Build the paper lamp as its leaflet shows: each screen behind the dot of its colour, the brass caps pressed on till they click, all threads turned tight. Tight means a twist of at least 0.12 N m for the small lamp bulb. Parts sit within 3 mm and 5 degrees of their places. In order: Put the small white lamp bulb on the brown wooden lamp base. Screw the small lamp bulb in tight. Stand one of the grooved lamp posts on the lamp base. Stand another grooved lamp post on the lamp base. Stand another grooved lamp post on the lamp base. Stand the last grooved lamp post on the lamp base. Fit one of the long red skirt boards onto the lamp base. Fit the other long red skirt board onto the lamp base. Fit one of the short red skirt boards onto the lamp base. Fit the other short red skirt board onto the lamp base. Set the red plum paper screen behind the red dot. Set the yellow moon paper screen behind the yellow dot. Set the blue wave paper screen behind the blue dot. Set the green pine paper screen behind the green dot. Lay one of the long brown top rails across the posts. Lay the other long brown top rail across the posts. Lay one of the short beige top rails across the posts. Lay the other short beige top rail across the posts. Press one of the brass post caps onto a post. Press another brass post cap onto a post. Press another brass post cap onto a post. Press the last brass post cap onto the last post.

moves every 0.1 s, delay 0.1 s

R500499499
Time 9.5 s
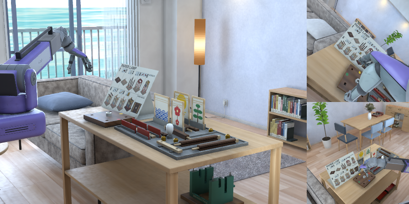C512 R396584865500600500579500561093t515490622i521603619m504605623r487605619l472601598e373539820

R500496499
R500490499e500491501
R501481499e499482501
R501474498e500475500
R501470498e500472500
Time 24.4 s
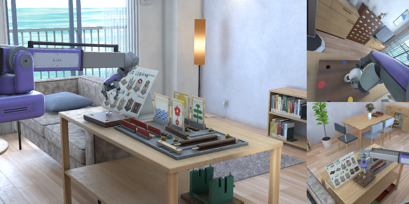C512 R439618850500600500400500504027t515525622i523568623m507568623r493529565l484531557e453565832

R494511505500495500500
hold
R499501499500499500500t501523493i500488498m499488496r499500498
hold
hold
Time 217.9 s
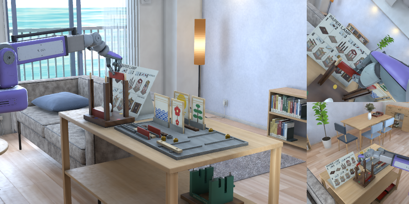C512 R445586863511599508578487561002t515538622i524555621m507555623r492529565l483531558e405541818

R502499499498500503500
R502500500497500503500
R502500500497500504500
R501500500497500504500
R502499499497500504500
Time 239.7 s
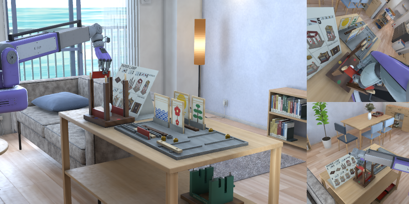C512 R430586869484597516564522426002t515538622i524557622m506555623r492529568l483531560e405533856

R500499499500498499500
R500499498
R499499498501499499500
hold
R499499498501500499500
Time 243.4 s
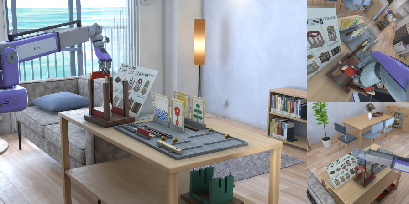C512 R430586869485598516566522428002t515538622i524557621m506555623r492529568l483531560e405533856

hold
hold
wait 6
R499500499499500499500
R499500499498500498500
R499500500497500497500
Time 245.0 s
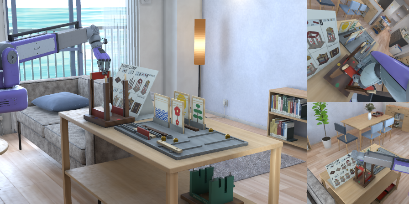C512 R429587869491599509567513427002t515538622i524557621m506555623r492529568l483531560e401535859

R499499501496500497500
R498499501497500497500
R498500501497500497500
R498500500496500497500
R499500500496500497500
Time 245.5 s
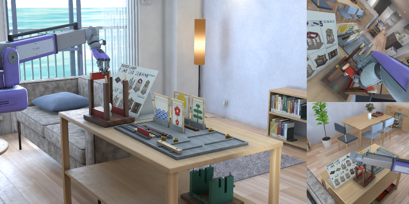C512 R429587870496600503568505426002t515538622i524557621m506555623r492529568l483531560e399537863

R499501500497500498500
R499504500497500498500
R499508499498499498500
R499513499500499498500
R498518499501499498500
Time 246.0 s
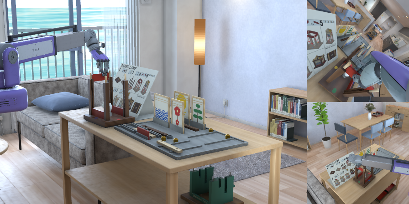C512 R428590870500600498568499427002t515538622i524557621m506555623r492529568l483531560e397540866

R498524499501499498500
R499530499501499498500
R500535499
R500539498
R500541498
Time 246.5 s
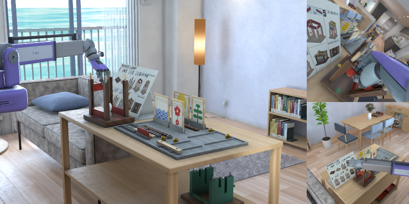C512 R428604870503600500569498428002t515538622i524557621m506555623r492529568l483531560e395552865

R500542499
R500541499
R500540499
R500537498
R500534498
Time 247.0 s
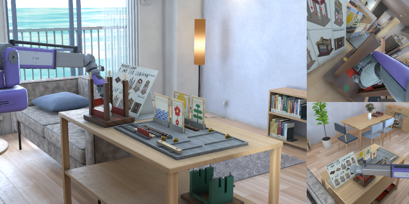C512 R428625870503600500569498428002t515538622i524557621m506555623r492529568l483531560e395570865

R500526499
R500518499
R499509499
R500503499
hold
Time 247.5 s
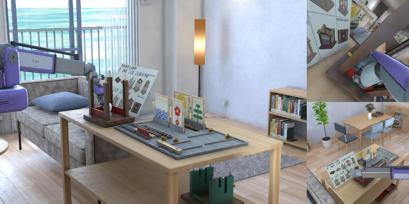C512 R428636870503600500569498428002t515538622i524557621m506555623r492529568l483531560e395581865

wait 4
Rt500503499i500499500m500498499r500500499
Rt501500500i500499500m500499500r500500499l501500500
Rt500499500i500501500m500501500r499500500l499500500
Rr499500500l500500501
Rt500499500i500502500m500502500r501500500l500500501
Rt500499500i500502500r501500500l501500500
Rt500496500i500504500m500504500
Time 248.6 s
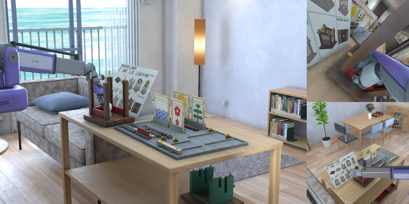C512 R428636870503600500569498428006t515537622i524558621m506556623r491529568l482531561e395581865

Rt500495500i500504501m500505500r499500502l500500502
Ri500505501m500506500r499500503l500501504
Rr499502505l500501508
Rr500502505
Rr500501503
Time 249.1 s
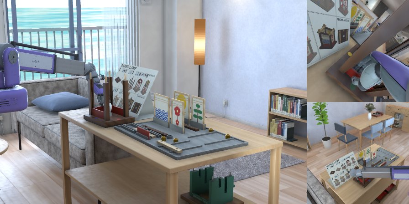C512 R428636870503600500569498428017t515532622i524564622m507563623r491530572l482531564e395581865

Ri500499501r500500502l500501503
Rr500500502
Rr500500502l500501502
R499496499i500499500
R499484499
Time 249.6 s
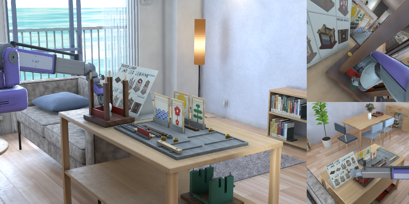C512 R428636870503600500569498428017t515531622i524564623m507564623r491531577l482532569e395581865

R500469499
R500456498l501500501
R500449498
R500444499
R500442499
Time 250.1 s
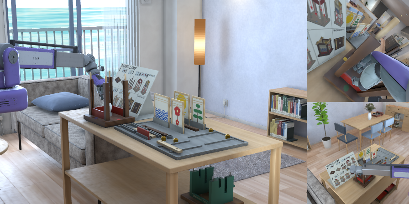C512 R428620870503600500569498428017t515531622i524564623m507564623r492531578l482532570e395568865

R500441498
R500442497
R502444495500499500500
R504450492500497500500t500499500i500501500m500501500
R509462483500493500500
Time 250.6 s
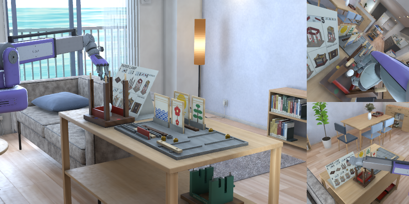C512 R428592870503600500569498428017t515531622i524564623m507564623r492531578l482532570e395543864

R514474473500489500500
R519488463500485500500i500501500
R523498456500482500500
R525503452500481500500
R526505451500480500500
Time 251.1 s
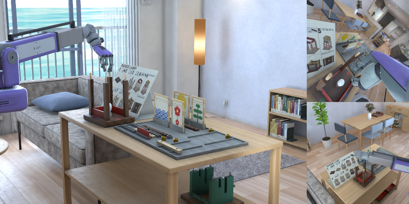C512 R436582856502600500582499443019t515530622i524565623m507565623r492531578l482532570e398534846

R526507451500480500500
R526508450500480500500
R526511450500480500500
R526515451500480500500
R525521453500481499500
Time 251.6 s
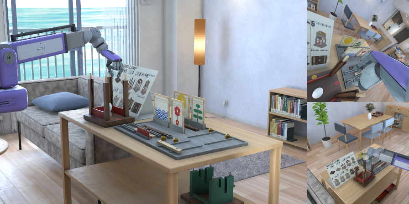C512 R449586833501600501597500474019t515531622i524565623m507565623r492531578l482532570e406538816

R525525453500481499500
R524529454500481500500
R524531455500482500500
R524533455500482500500
R524533455500482499500
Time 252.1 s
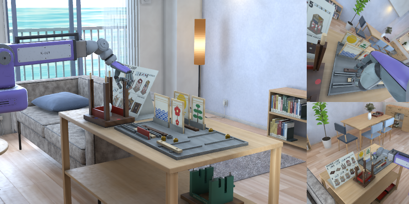C512 R461598811500600500600500507019t515531622i524565623m507565623r492531578l482532570e414548789

R523533456500482499500
R523533455500482500500
R524533456500482500500
R523533457500483500500
R521532461500484500500
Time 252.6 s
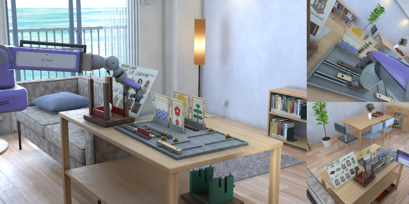C512 R473615790500600500593500537019t515530622i524565623m507565623r492531578l482532570e426562765

R518531465500486500500
R514530473500489499500
R509527481500492499500
R504517490
hold
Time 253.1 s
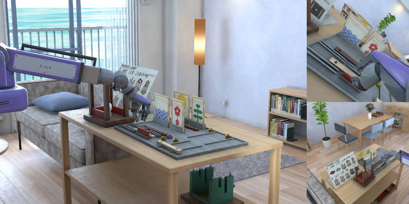C512 R481630775500600501583499556019t515530622i524565623m507565623r492531578l482532570e437575750

R500500499
hold
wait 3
R499500501
hold
hold
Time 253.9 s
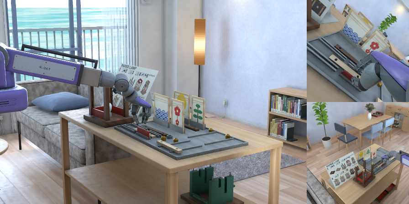C512 R482632774500600501582499557019t515530622i524565623m507565623r492531578l482532570e437576749

hold
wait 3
R500509499
R500518498
R500522499
R500520499
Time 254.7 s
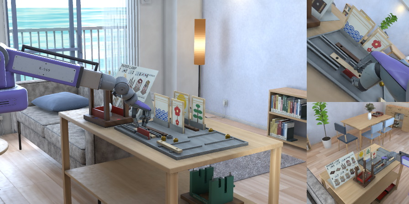C512 R482637774500600501582499557019t515530622i524565623m507565623r492531578l482532570e438579749

R500513500
hold
hold
R499499499t500502500i500498500m500498500
Rt500505500i500494499m500495500
Rt500505500m500495500
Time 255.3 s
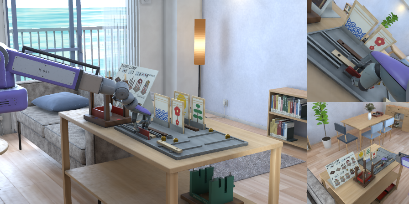C512 R482641774500600501582499557019t515531622i524565623m507564623r492531578l482532570e438584749

Rt500505500i500496499m500495500
Rt500504500m500495500
Rt500504500m500495500
Rt500504500m500494500
Rt500500499m500499500
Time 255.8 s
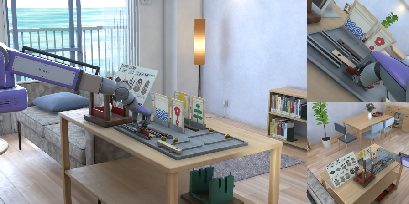C512 R482641774500600501582499557005t515537622i524559622m507557623r492531578l482532570e438584749

Rt500500499i500501500
Rt500504498i500504501m499496498
Rt501509497i499502500m499493497r500499497l500500499
Rt502513496i499498500m499491497r500499496l501499496
Rt502513495r500499496l502499496
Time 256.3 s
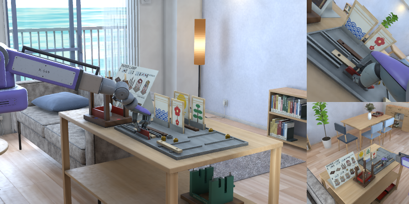C512 R482641774500600501582499557005t515538622i523561622m506555623r492531578l482532570e438584749

Rt501511496m499491496r500499496l502499496
Rm499490495r500499496l502500496
Rr500499496l501499496
Rr500499496l501499496
Rr500499496l500499496
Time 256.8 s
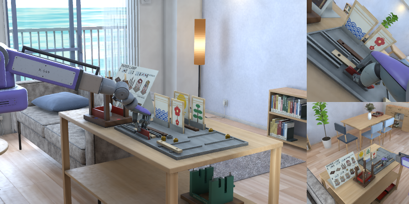C512 R482641774500600501582499557002t515540621i523559622m506556624r492529572l484531562e438584749

R500499499499500501500t501509497m500492496r500499496
Rt501508498i500501500r500499496l500500498
Rt500507498m500493497r500500496l500501499
Rt500506498
Rt500505498i500501500
Rr500501498l501500501
Rl501500502
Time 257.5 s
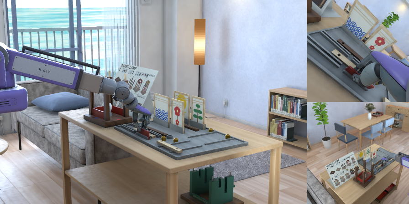C512 R482641774500600500582501557003t515539622i523560622m506556624r492529566l483531558e438583749

Rt500504499m500495498r500501499
Rt500501499m500498499r499500500l500500501
R499500500t500499500m500501500r500499500l500500499
Ri500501500
Rm500501500
Rt500499500i500502500m500501500
Rt500497500i500504501m500503500
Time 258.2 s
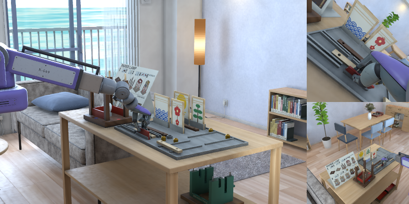C512 R482641774500600500582501557006t515538622i523561622m507558624r492528567l483531557e438583749

Rt500493500i500507500m500508499r500500503l500500503
Rt500493500l499501509
Ri501503500r499503506l499501507
Ri501500500r499502506l500500504
Ri501499500r499502505l500500505
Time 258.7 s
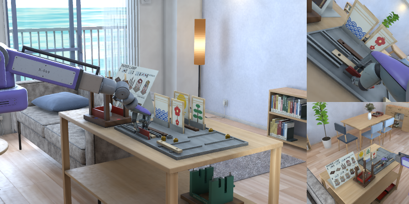C512 R482641774500600500582501557020t514531622i523567623m507566623r492529571l482531564e438583749

Ri500498500m500499500
Rr500501503l500502505
Rt501502500i500495499m500497500
Rt501505500i500493499m500494500
Ri500494499m500494500
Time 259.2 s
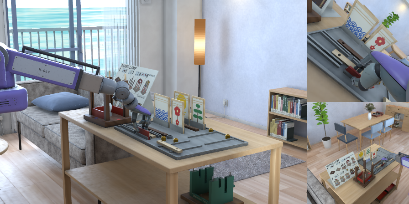C512 R482641774500600500582501557019t515531622i524565623m507565623r491531578l482532569e438583749

Rt500505500m500494500l500500501
Rt500504500i500497500m500494500
Rt500504500i500496499m500494500
Rt500505500i500496499m500494500
Rt500500499i500496499m500499499
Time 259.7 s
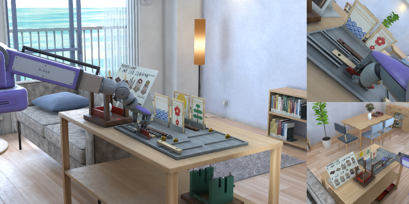C512 R482641774500600500582501557004t515537622i524557622m507556624r491531578l482532570e438583749

Rt500504498i500499500m499496498
Rt501509496i499498499m499494496r500499497l501500498
Rt501513495i498496499m499492496r500499496l502499496
Rt501513495i499495498r500499496
Rr500499496l502499496
Rr500499496l501499496
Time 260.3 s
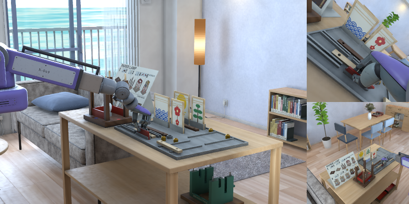C512 R482641774500600500582501557002t515538622i523556621m506555623r492531575l483531567e438583749

Rr500499496l501499496
Rr500499496l501499496
Rr500499496l501500496
Rr500499496
Rt501510496i499496499m499493497r500499496
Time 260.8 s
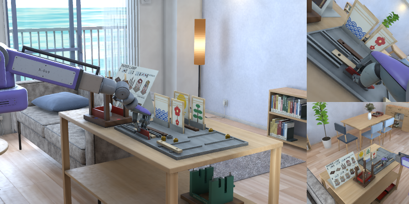C512 R482641774500600500582501557002t515538622i524556621m506555623r492529569l484530560e438583749

Rt501509497i499497500m499494498r500500496l500501498
R500499500t501508498
Rt501507498m500494498
Rr500501498l500500501
Ri500498499m500495497l500500502
Rt500507497l500500503
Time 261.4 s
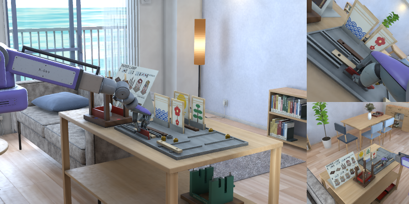C512 R482641774500600500582501557002t515538622i524556621m507554624r492529565l483531557e438583749

R499497500r499500500
R498489502500501500500m499495498l501500503
R497479505500504500500
R495472511500508500500r500501500
R493470516499511501500t501506498
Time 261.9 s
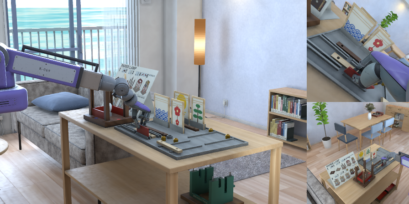C512 R481636775499600500584501554002t515538622i524556621m506554623r492529567l483531559e437580750

R490469522499514502500
R489468526499517502500
R488467529499519502500
R487466530499520502500
R487466530499520503500
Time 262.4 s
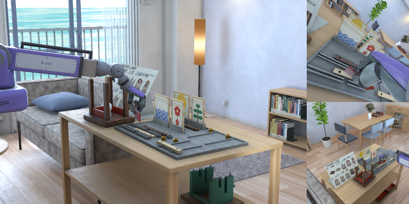C512 R476621787496600498595504530002t515537622i524556621m506554623r492530568l483531560e431567764

R487466530499520503500
R487467530499520503500
R487467530499520503500
R487466530500519503500
R487466530500519503500
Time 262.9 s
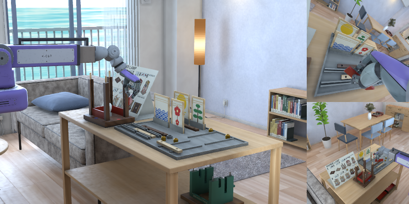C512 R469604802491600499600509496002t515537622i524556621m506554623r492530568l483531560e425553784

R487466529500519503500
R487467529500520503500
R487467529501520503500
R487467529501520503500
R488466529501519503500
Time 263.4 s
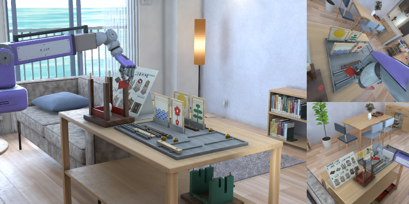C512 R463588817488599503592513463002t515537622i524556621m506554623r492530568l483531560e423538803

R487467529501519504500
R487468529501519504500
R488471528501519503500t499506498m500496498r500500499l501500502
R489479526501518503500
R490487522502515503500
